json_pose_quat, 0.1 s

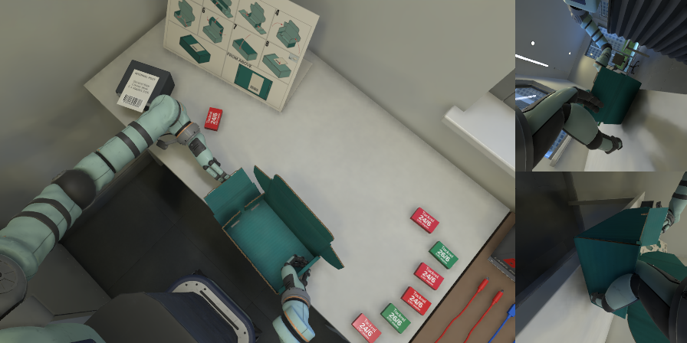R 447 -109 19, 67 -23 -71, 21 97 -11, 5, tips 13 32 102, 18 49 104, 3 50 104. L 477 215 71, 20 -59 -78, 28 80 -53, 59, tips 13 -4 104, 18 -76 105, 3 -75 105. Base. Camera 320 -52 1058, 22 19 -96, 68 -73 1
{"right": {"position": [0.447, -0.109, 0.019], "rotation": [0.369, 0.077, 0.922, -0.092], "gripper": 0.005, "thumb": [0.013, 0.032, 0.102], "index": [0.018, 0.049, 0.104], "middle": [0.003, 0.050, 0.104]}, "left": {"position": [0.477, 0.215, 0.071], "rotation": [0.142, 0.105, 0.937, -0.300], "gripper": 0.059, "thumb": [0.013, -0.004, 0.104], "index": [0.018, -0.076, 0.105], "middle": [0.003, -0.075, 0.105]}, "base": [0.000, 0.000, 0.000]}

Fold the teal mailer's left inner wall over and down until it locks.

{"right": {"position": [0.448, -0.110, 0.011], "rotation": [0.385, 0.080, 0.914, -0.102], "gripper": 0.000, "thumb": [0.015, 0.048, 0.095], "index": [0.017, 0.037, 0.099], "middle": [0.004, 0.045, 0.101]}, "left": {"position": [0.479, 0.180, 0.081], "rotation": [0.125, 0.094, 0.946, -0.283], "gripper": 0.060, "thumb": [0.013, -0.003, 0.104]}}
